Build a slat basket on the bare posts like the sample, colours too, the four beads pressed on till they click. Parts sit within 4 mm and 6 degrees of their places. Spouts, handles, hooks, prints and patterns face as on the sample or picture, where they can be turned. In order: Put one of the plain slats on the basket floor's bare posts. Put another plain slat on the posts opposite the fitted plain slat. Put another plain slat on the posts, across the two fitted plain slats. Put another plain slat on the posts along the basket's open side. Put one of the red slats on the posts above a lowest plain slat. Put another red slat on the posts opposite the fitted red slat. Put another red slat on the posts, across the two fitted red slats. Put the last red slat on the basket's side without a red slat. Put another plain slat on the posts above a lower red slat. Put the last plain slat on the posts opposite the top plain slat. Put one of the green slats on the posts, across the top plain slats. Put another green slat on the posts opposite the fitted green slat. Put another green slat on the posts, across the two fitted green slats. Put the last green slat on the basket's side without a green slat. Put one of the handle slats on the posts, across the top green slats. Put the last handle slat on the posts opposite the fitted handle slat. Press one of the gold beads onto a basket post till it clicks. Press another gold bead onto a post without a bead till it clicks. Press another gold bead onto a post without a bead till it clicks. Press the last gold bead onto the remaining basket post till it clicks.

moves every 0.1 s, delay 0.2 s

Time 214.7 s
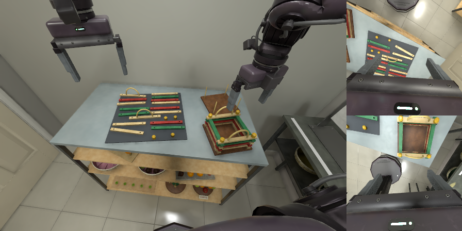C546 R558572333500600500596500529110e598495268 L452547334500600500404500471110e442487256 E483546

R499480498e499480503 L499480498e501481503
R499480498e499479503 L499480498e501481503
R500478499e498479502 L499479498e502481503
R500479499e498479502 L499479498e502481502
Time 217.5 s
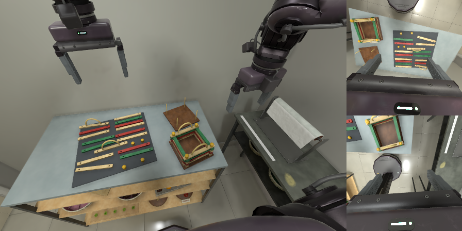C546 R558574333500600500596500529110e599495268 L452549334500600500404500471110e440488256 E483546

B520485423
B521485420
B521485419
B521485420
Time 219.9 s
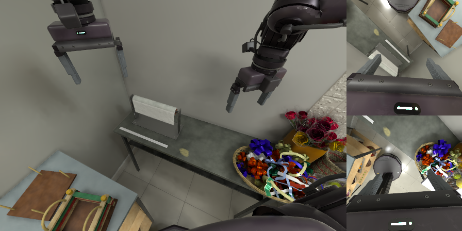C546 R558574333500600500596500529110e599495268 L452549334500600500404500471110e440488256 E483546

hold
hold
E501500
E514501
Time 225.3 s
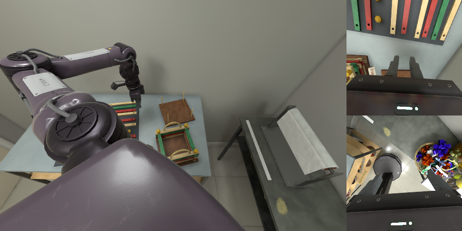C552 R618572218500600500564500423110e575494156 L446643382501600499480501598025e407550322 E550552

L450502503500503500500
L455501501
L468500500501501500500
L480499499
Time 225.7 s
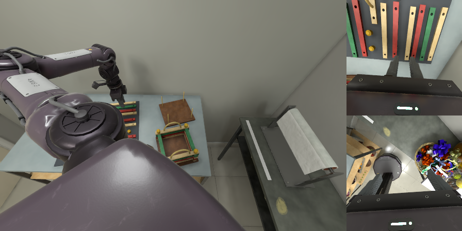C552 R618572218500600500564500423110e575494156 L423644384500600499486501599025e404547318 E550552

L491499499
hold
L501499499
hold
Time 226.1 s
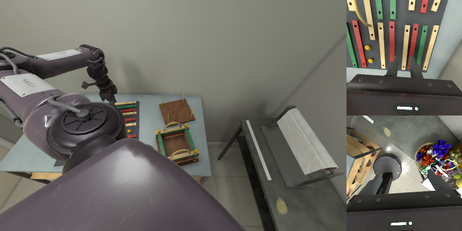C552 R618572218500600500564500423110e576494156 L415644384501600500486500599025e404547317 E550552

hold
hold
L500498498
L500498497
hold
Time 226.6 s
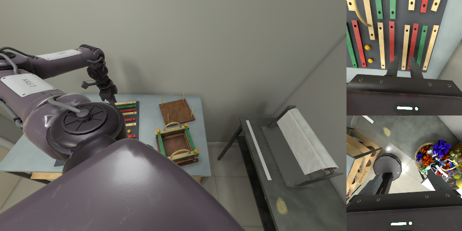C552 R618572218500600500564500423110e576493156 L416644384500600500486500599025e404547316 E550552

hold
hold
L501496492
L504495482
L506495467e488490476
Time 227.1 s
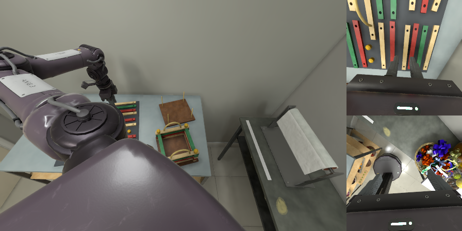C552 R618572218500600500564500423110e575493156 L416644383500600500486500599025e403547315 E550552

L508499457
L507513460
L506528471500499500500
L503537485
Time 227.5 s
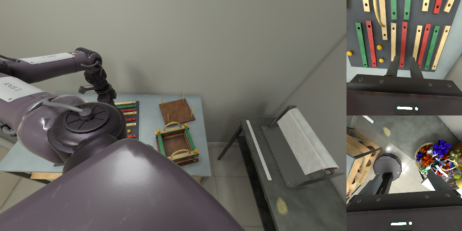C552 R618571218500600500564500423110e575493156 L419643369500600500486500599025e398543304 E550552

L501537495e504509512
L500527499e503509509
L499515499
L499506498
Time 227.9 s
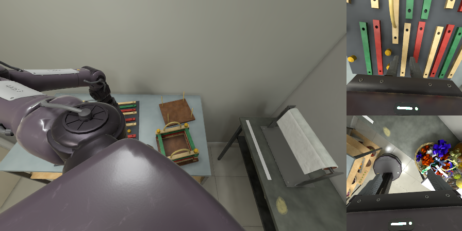C552 R618572219500600500564500423110e576494156 L420660363500600500485500599025e399547307 E550552

hold
hold
L500499499
L500501499
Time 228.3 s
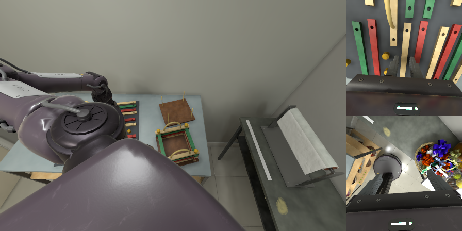C552 R618571218500600500564500423110e575493156 L420662363500600500485500599025e399546308 E550552

L500508499500501500500
L500516500
L500517500
L500514499
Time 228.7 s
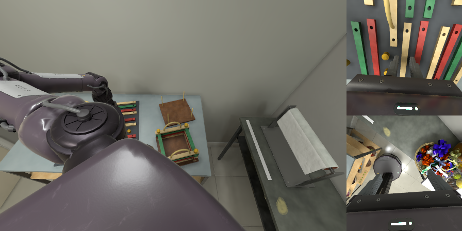C552 R618571219500600500564500423110e575493156 L420665363500600500486500599025e400547311 E550552

L500507498
hold
hold
L500499499500500500474
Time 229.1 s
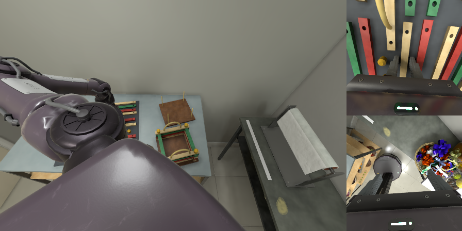C552 R618571219500600500564500423110e575493156 L420670363500600500486500599025e402548313 E550552

hold
hold
hold
hold
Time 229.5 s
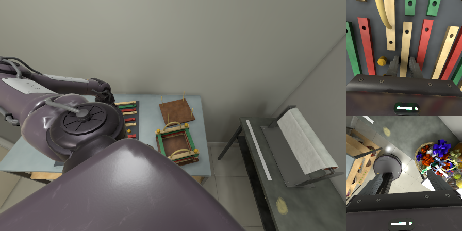C552 R618571219500600500564500423110e575493156 L420670364500600500486500599025e402548313 E550552

hold
hold
hold
L500490499
L500478499
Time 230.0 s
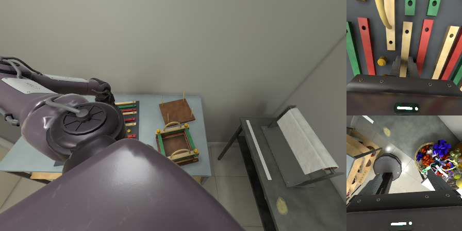C552 R618571219500600500564500423110e575493156 L420670364500600500486500599015e402548313 E550552

L500463498e491492481
L500452498e490491477
L502447499500502500500e493489481
L506448501500504500500e496490487
